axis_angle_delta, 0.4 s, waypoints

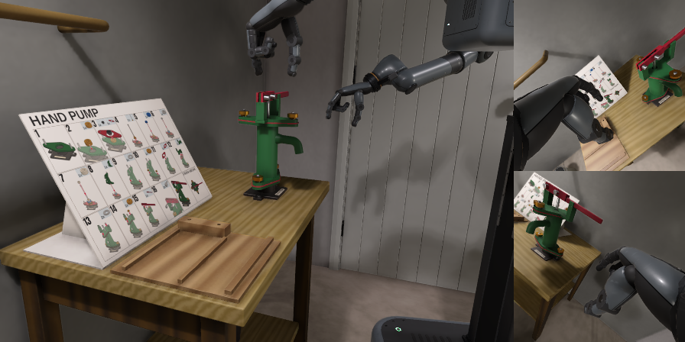R 368 -234 176, 24 19 -95, 97 0 25, 46, tips 17 3 124, 27 88 125, 6 44 75, -13 40 66. L 545 250 327, -4 -8 -100, -94 35 1, 39, tips 16 -8 123, 27 -84 125, 6 -44 75, -13 -41 67. Base. Camera 472 1016 326, 13 -96 -26, -99 -14 1

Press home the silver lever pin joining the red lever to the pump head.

done
